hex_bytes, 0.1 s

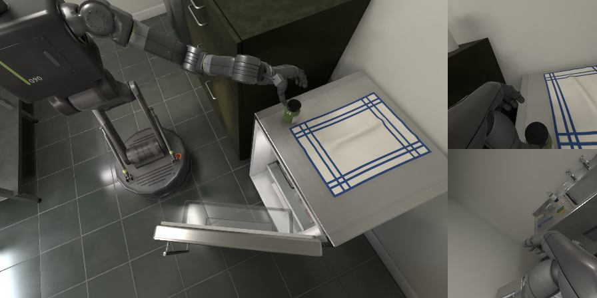R -550 216 148, 98 6 21, 20 7 -98, 96, tips 15 -12 123, 21 106 124, 4 106 125, -13 107 122, -28 104 102. L 196 596 475, 44 88 -18, -72 22 -66, 75, tips 15 -2 124, 21 -92 126, 4 -92 125, -12 -92 121, -28 -93 108. Camera 1587, -7 91 42, 100 8 0

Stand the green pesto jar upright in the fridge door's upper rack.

8008008008008008000008008008008008008008008008008008008008008008007E28238A380080080049880080080080080080080080080080081180080080D801
